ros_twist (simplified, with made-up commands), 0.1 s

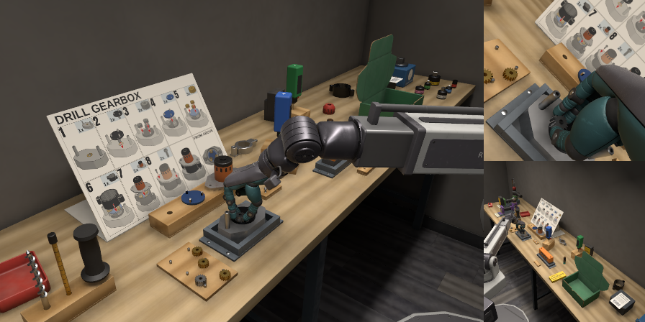R 669 233 67, 4 1 -100, 99 -17 4, 12, tips 15 34 121, 23 60 122, 6 60 123, -8 29 64, -17 31 57. Base. Camera 444 892 575, 28 -83 -48, -95 -31 -1

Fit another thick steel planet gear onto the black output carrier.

twist: {linear: {x: 0.003, y: 0.002, z: -0.007}, angular: {x: 0.00, y: 0.00, z: 0.00}}
gripper: {position: 0.000}
thumb: {thumb_x: 0.000, thumb_y: 0.000, thumb_z: 0.000}
index: {index_x: 0.000, index_y: 0.000, index_z: 0.000}
middle: {middle_x: 0.000, middle_y: 0.000, middle_z: 0.000}
ring: {ring_x: 0.000, ring_y: 0.000, ring_z: 0.000}
little: {little_x: 0.000, little_y: 0.000, little_z: 0.000}
cmd_vel: {linear: {x: 0.000, y: 0.000}, angular: {z: 0.00}}
